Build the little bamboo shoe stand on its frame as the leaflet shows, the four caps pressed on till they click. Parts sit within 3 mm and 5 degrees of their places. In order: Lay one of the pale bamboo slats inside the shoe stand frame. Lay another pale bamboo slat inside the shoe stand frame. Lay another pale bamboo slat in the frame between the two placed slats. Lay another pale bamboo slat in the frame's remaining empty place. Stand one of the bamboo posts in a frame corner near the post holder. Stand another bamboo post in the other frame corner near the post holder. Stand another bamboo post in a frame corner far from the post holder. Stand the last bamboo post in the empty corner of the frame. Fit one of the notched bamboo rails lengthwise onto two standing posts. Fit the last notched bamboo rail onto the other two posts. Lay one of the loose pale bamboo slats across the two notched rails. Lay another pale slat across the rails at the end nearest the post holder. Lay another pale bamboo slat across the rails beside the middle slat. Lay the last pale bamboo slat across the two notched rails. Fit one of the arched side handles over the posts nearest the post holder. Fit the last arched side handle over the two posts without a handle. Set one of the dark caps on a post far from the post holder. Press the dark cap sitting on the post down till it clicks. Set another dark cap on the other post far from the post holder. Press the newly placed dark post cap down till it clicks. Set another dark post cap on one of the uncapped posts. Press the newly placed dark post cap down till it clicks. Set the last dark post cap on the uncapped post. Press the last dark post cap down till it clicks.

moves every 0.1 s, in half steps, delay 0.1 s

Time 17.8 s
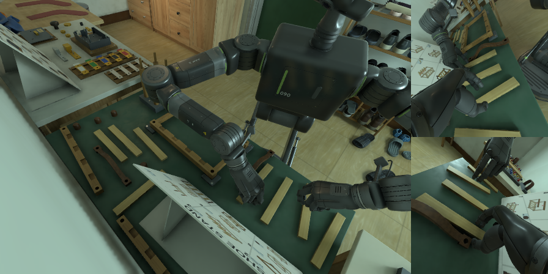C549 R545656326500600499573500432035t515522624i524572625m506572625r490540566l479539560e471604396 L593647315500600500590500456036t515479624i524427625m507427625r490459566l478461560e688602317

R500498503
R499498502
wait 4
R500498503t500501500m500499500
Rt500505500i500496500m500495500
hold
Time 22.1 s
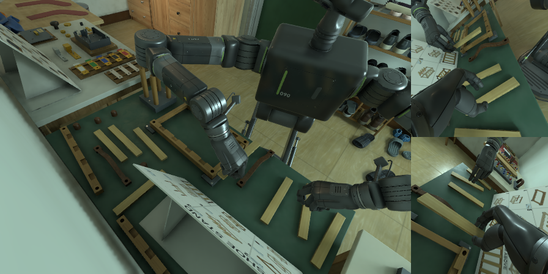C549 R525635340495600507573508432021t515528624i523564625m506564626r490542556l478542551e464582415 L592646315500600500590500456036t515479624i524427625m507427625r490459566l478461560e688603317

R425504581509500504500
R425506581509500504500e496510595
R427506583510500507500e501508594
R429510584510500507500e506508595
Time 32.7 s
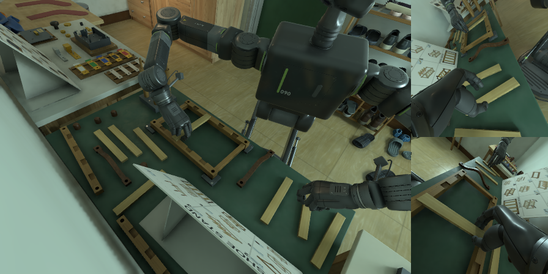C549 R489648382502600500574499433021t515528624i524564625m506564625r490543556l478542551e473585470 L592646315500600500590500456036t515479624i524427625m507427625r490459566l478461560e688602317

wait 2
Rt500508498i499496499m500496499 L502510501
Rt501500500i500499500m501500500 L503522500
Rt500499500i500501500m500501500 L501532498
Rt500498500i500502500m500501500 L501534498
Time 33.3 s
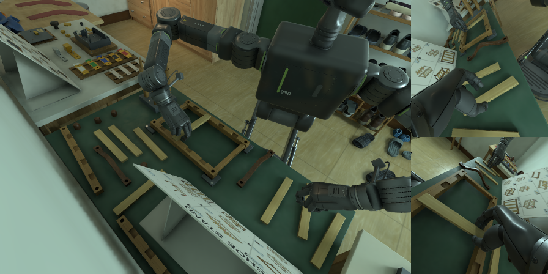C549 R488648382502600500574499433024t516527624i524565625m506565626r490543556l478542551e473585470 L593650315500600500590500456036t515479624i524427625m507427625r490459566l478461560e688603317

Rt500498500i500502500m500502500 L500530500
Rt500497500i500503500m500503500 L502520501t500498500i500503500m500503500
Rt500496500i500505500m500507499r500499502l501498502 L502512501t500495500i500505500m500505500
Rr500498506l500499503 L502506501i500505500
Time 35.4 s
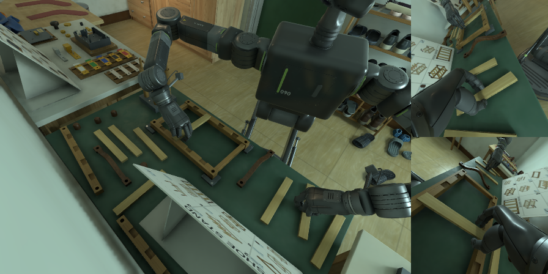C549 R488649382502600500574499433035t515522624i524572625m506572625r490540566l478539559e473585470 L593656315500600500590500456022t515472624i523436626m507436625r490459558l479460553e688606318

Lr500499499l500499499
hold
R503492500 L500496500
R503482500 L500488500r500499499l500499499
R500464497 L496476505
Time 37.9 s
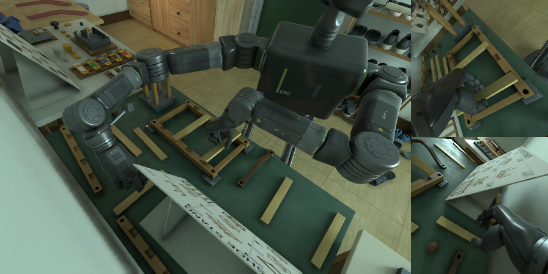C549 R458642324501600501575500434035t515522624i524572625m506572625r490540566l478539559e466597408 L525643367517597480570474434022t515472624i523436626m507436625r490457556l478458551e599593320

R495536484499498502500
R499516492
R501504498
hold
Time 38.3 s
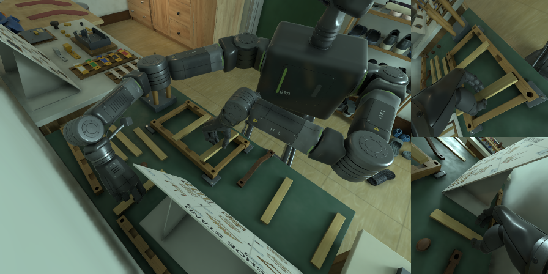C549 R457647321500600500576500435035t515522624i524572625m506572625r490540566l478539559e467599405 L524644368517597480570474434022t515472624i523436626m507436625r490457556l478458551e598594320

L502498501
hold
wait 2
L503504502500500497500
L503510502501500496500
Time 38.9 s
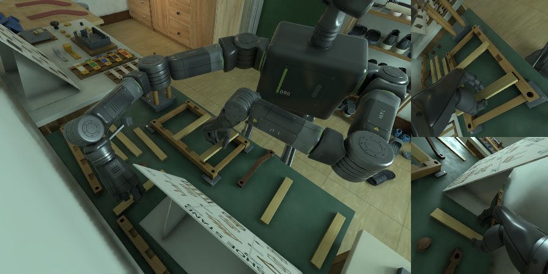C549 R457647322500600500576500435035t515522624i524572625m506572625r490540566l478539559e467599405 L524644368517597480570475434022t515472624i523436626m507436625r490457556l478458551e598594321

L503514502
L504514501501498498500
L506510505
L508504506501500498500
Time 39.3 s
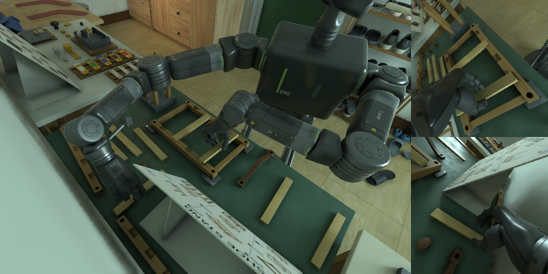C549 R457647322500600500576500435035t515522624i524572625m506572625r490540566l478539559e467599405 L524647368519596481570473434022t515472624i523436626m507436625r490457556l478458551e598596321

L506502505502500497500
L503502502505500496500
L499500504
L496498505505502504500
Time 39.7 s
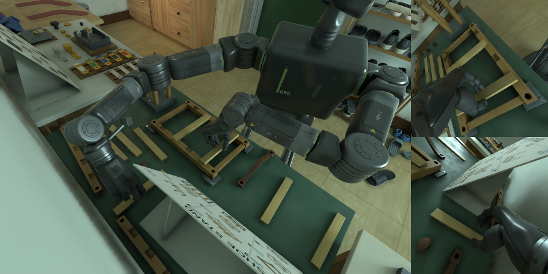C549 R457647322500600500576500435035t515522624i524572625m506572625r490540566l478539559e467599405 L525648369521596484570474433022t515473624i523436626m507436625r490457556l478458551e598597321

L499498502509502512500
L504498498515502519500
L508498493520500523500t500490498i500505498m499503499
L509500492521500521500
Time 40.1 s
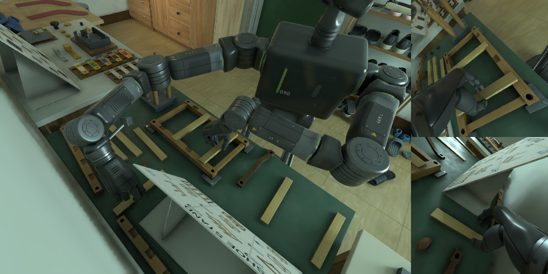C549 R457647322500600500576500435035t515522624i524572625m506572625r490540566l478539559e467599405 L524648369512599491571485431022t515473624i523436626m507436625r490457556l478458551e604602318

L508502493516498515500
L506500495510498510500
hold
hold
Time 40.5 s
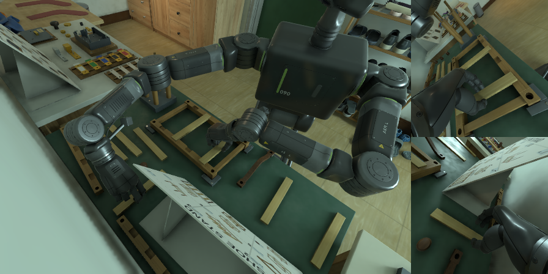C549 R457647322500600500576500435035t515522624i524572625m506572625r490540566l478539559e467599405 L525648368502600501572499431022t515472624i524436625m506435625r490457556l478458551e609607316

hold
R503508500e501496498 Lt500496499i500503499m500502499
R504518501500502500500 Lt500499500i500500501m500501500
R503526502 Lt500501500i500499500m500499500
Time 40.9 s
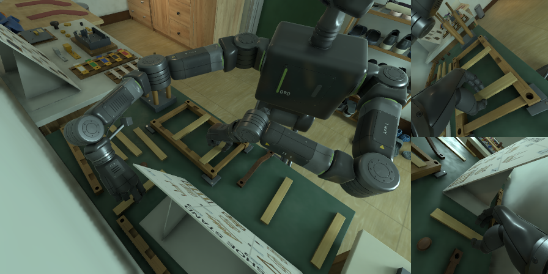C549 R457649322500600500576500435035t515522624i524572625m506572625r490540566l478539559e467599405 L525648368502600501572499431023t515472624i524435625m506435625r490457556l478458551e609607316

R502528504 Lt500502500i500499500m500498500
R502526501 Lt500502500i500498499m500498500
R502520501t500502500i499497500m500497500 Lt500503500i500497500m500497500
R503510500t500505500i499495500m500495500 Lt500504500i500494500m500495500r500500503l500502503
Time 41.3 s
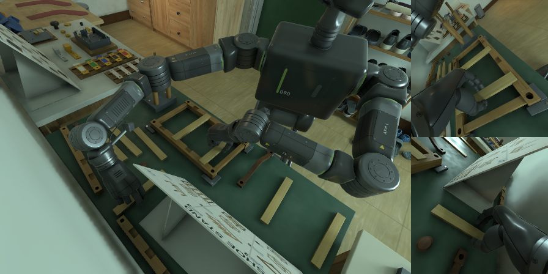C549 R457654322500600500575500434035t515522624i524572625m506572625r490540566l478539559e467601405 L525648368502600501572499431027t515475624i524433625m506433625r490457556l478458551e609607316

R503504502499500502500m500495500 L503498502r500501504l500501503
Rt499504500i500495500m500495500 Lr500502507l501502506
Rt499504500i500495500m500495500 Ll501500504
Ri500495500m500495500 Lr500500504l500500503
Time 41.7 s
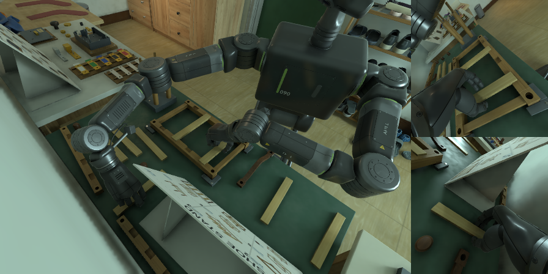C549 R457656322500600500575500434025t515526624i523566625m506566626r490540566l478539559e467602405 L525648368502600501572499431035t515478624i524428626m506428625r490459561l478460555e609607316

Rt500501500i500499500m500499500 Lr500500502l500500502
Rt501507498i500498499m500497498r500500499l501500499 Lr500500502
Rt501512496i499496498m500495497r500500497l501500497
Rt501513496i499495498m500494497 Lr500500502l500500501
Rt501513497i499494498r500500497
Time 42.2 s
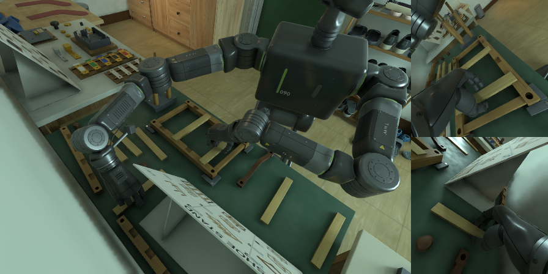C549 R457656322500600500575500434022t515528624i523565625m506565625r490540564l479539558e467602405 L525648368502600501572499431036t515478624i524428626m506428625r490459565l478460558e609607316

Rm499494498r500500497l500500498
Rl501500498 Ll501501501
Rt501512497r500500497l501501498
Rr500501497l500501498
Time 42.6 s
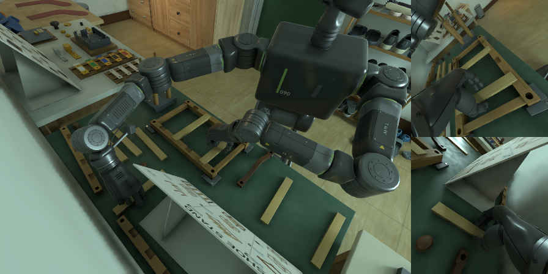C549 R457656322500600500575500434021t515528624i523564625m506565625r490540561l479540555e467602405 L525648368502600501572499431036t515478624i524428626m506428625r490459566l479461560e609607316

Re498482496
Rr500501497l500500498e496470495
Re498466493
R503496500m500494498r500501498l500501498e499470492
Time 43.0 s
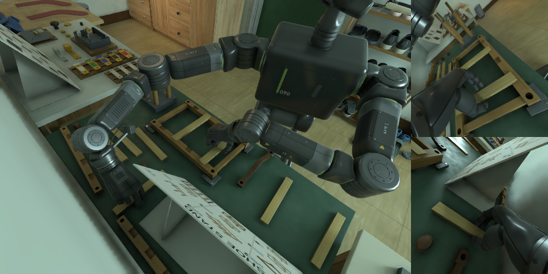C549 R457656322500600500575500434021t515528624i523564625m506564625r490541557l479540552e466597405 L525648368502600501572499431036t515478624i524428626m506428625r490459566l479461560e609607316

Re500470490 Le498494499
Re500472490
Rr499502499e503468492
Re503472490
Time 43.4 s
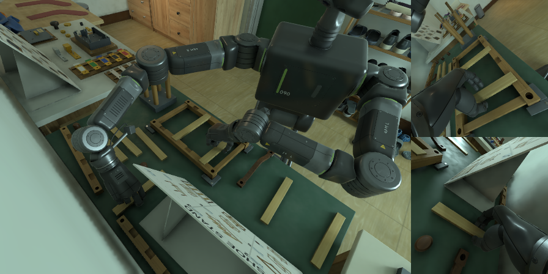C549 R457656322500600500575500434021t515528624i523564625m506564625r490542556l478542551e466591404 L525648368502600501572499431036t515478624i524428626m506428625r490459566l479461560e609606315

Re504472488
Re505474486
Re507472485
R502496501
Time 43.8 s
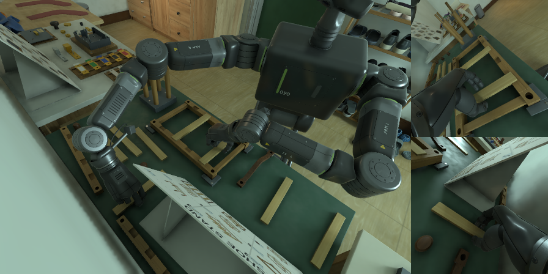C549 R457656322500600500575500434021t515528624i523564625m506564625r490543556l478542551e467585402 L525648368502600501572499431036t515478624i524428626m506428625r490459566l479461560e609606316

hold
hold
hold
R504488501e499512504 L502490501e500506507
R504470501e499526514 L502476501e501508518
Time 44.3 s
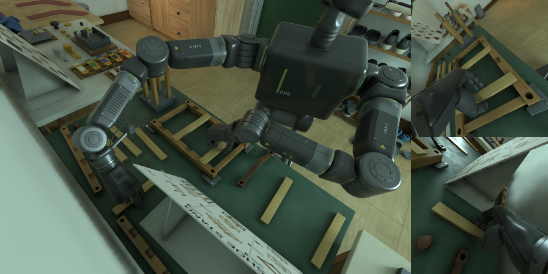C549 R457656322500600500575500434021t515528624i523564625m506564625r490543556l478542551e467585402 L525648368502600501572499431036t515478624i524428626m506428625r490459566l479461560e609607316

R503450502497500500500e505530516 L503456502499500502500e502502527
R502440504e513524510 L503444502e501490531
R502442504e518512499 L503444502e501482531
R503448500e524502488 L503450500e501476528
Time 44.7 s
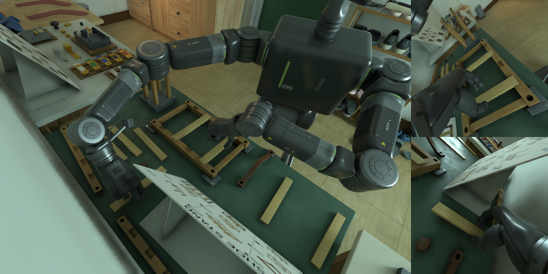C549 R457646322500600499575499434021t515528624i523564625m506564625r490543556l478542551e469588405 L525639368502600500572499431036t515478624i524428626m506428625r490459566l479461560e610605321

R504452498e525494484 L503454500e499474527
R504458498e526490482 L503458500e500474527
R503464500e528490479 L502464501e501478528
R503476500502500501500e532494474 L502474501500500500500e501486528
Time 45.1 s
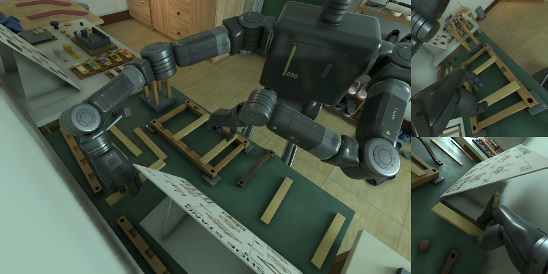C549 R457637322500600499575499434021t515528624i523564625m506564625r490543556l478542551e474587402 L525630368502600501572499431036t515478624i524428626m506428625r490459566l479461560e611600326

R504490501503500500500e526508479 L503490500501500498500e499502522
L503498500e496510512
hold
hold
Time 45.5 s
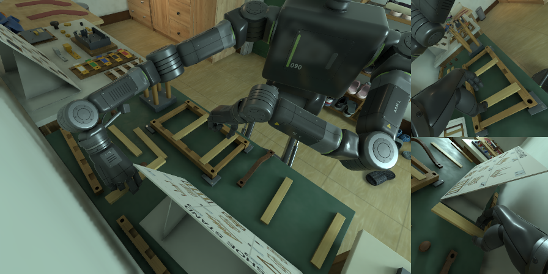C549 R457636322500600500575500434021t515528624i523564625m506564625r490543556l478542551e477588399 L525629368503600501572499431036t515478624i524428626m506428625r490459566l479461560e611601329

hold
R507488508 L504496495499498502500e502490494
R509480514498500499500t500512497 L503494482499492502500e508482486
R516466529497500498500 L502492464500484500500e516474479
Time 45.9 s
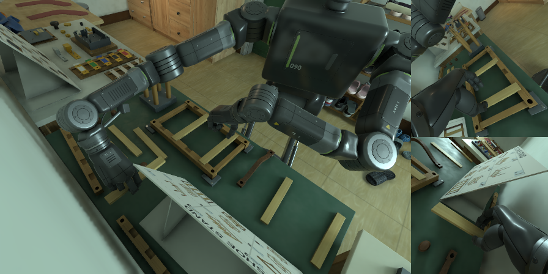C549 R457635322500600500575500434021t515528624i523564625m506564625r490543556l478542551e476588402 L525628367502600501573499432036t515478624i524428626m506428625r490459566l479461560e612599328

R525456544495502496500 L501490448500478500500e520480480
R537444560494502495500 L500488427499470502500e526484479
R547444573492502494500 L500486417499466502500
R557452580493500492500 L501486413499464502500
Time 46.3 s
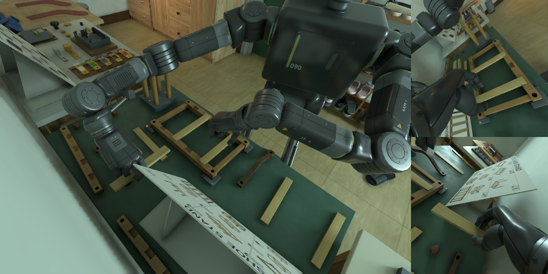C549 R463626332502600496575496434021t515528624i523564625m506564625r490543556l478542551e470589419 L524627355502600501584499445036t515478624i524428626m506428625r490459566l479461560e617596324

R565466587493500492500 L501486416499464502500
R572486587492502491500 L501488426499468502500
R575504584492502491500 L502490441499474502500
R577524578492500491500 L502492461500482500500
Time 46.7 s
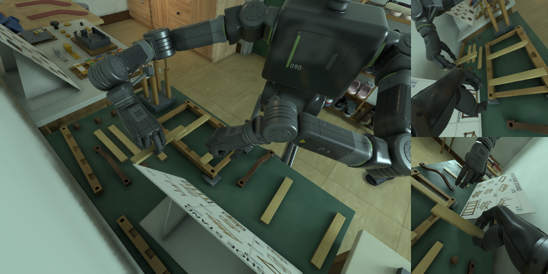C549 R476622348507599491574489433021t515528624i523564625m506565625r490543556l478542551e468587444 L524625339501600501594500466036t515478624i524428626m506428625r490459566l479461560e621594321

R576536572493500492500 L501494476500490500500
R577548568493502492500 L501496488
R575554564493502492500
R572556561492502491500
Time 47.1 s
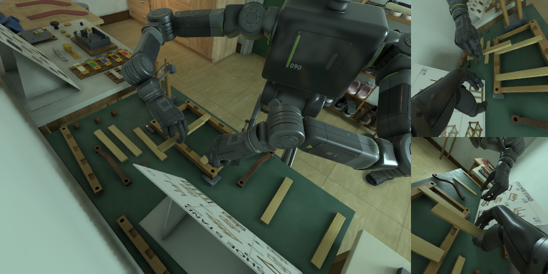C549 R491630362511598486573482434021t515528624i523564625m506565625r490543556l478542551e469576461 L524624334501600501596500472036t515478624i524428626m506428625r490459566l479461560e622594321

R568554556493500492500
R557546548495500494500
R547536538495500496500
R531524526497502498500
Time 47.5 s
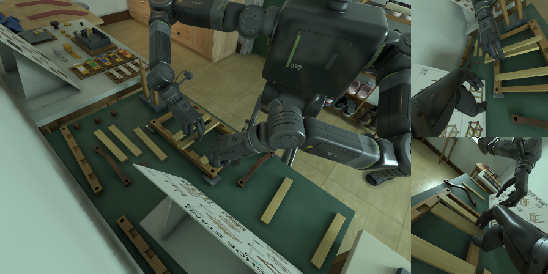C549 R504640373516597481571475434021t515528624i523564625m506565625r490543556l478542551e470567465 L524624334501600501596500472036t515478624i524428626m506428625r490459566l479461560e622594321

R521514516497500498500
R512506507
hold
hold
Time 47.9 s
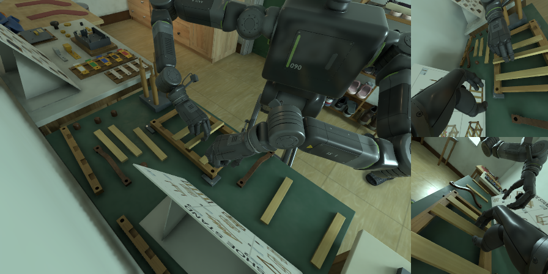C549 R507643376517596479571473435021t515528624i523564625m506565625r490543556l478542551e470566466 L524624334501600501596500472036t515478624i524428626m506428625r490459566l479461560e622594321

hold
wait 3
R500504500501502498500
R500512500502502497500
R503516500
